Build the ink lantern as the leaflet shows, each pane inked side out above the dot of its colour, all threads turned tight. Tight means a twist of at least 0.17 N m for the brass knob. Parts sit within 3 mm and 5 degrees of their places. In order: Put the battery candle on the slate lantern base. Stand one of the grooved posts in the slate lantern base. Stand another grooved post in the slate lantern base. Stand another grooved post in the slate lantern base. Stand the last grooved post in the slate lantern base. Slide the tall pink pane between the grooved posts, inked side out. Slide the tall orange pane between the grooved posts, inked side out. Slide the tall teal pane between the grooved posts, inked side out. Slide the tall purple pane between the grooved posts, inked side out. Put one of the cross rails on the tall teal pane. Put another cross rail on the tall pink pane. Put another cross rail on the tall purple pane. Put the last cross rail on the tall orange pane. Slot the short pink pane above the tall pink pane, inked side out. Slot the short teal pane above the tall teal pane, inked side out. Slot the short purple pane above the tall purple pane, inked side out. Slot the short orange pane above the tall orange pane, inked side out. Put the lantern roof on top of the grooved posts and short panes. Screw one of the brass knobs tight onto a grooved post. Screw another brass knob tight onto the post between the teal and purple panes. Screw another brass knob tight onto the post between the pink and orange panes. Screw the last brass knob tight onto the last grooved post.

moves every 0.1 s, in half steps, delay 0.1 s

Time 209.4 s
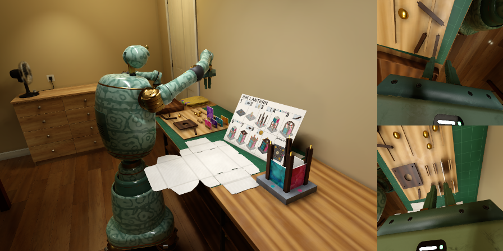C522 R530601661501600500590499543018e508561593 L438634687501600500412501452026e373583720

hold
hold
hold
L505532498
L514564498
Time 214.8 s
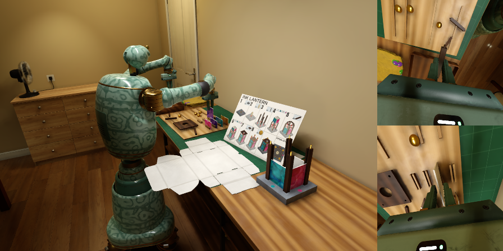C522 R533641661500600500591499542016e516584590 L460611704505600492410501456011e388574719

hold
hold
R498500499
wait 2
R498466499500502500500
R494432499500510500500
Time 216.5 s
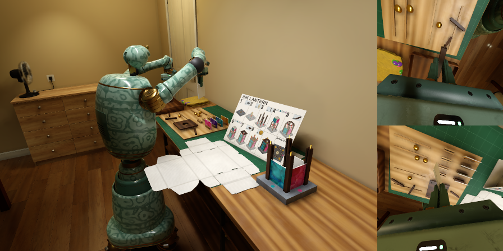C522 R514589659506600504570498428002e506546586 L460611704505600492410501456011e388574719

R467436496504556500500e480474506
R479458497503538499500e483482503 L499500497
R490480498500518500500e488488503
R496494498500506500500
hold
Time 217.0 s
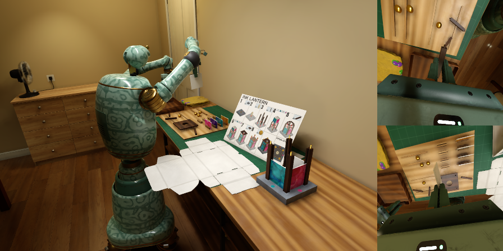C522 R509579659507600504545500411002e502542586 L460611703505600492410501456011e388574719

hold
R500498500
B495497500
B486492500
B477487500
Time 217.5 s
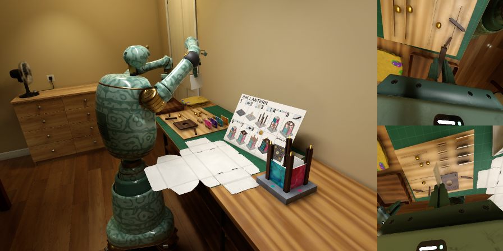C522 R508580657507600503545500411002e501542584 L459612701505599491410500456011e387574716

B468482499
B460477499
B454473500
B448471500
B445469499
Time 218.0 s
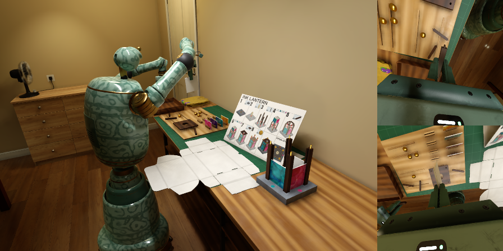C522 R498580633507600504545500410002e491542560 L449611678505600492410501456011e377574693

B443468499
B444468500
B447469499
B451472499
B458476500
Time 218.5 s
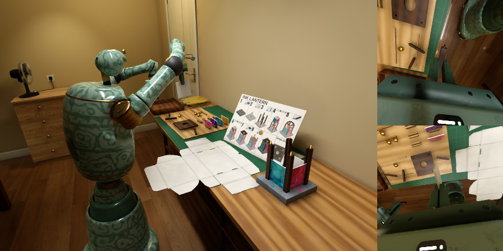C522 R485579602507600504544500410002e478542530 L436611647505600492410501456011e364574663

B464480500
B473485500
B483490499
hold
B498496500
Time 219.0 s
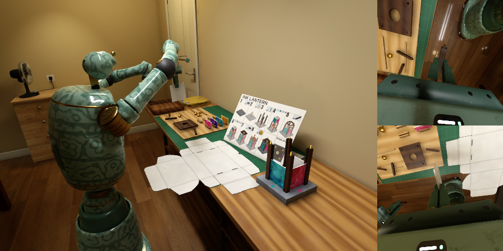C522 R480579588507600504544500410002e473542517 L431611633505600492410501456011e359574650

B498490500
B497482500
B496475500
B495468500
B494462500
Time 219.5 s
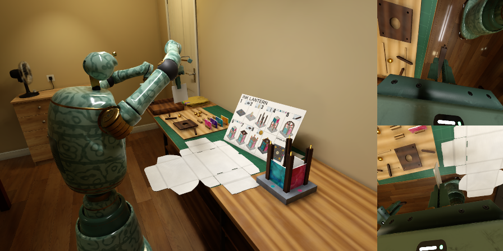C522 R485579578507600504544500410002e477542507 L437611623505600491410501456011e364574640

B492456500
B491451500
B490446500
B490442500
B490441500
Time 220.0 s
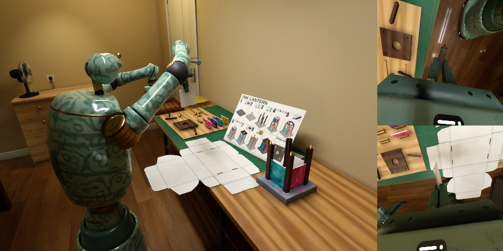C522 R497579555507600504544500410002e490542483 L448611600505600492410501456011e376574616

B489438500
B489438500
B489438500
B489440500
B489442500
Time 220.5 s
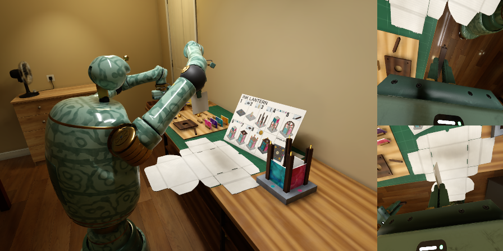C522 R512579525507600504544500410002e505542453 L463611570505600492410501456011e391574586

B490444500
B491448499
B491452499
B492458500
B494464500
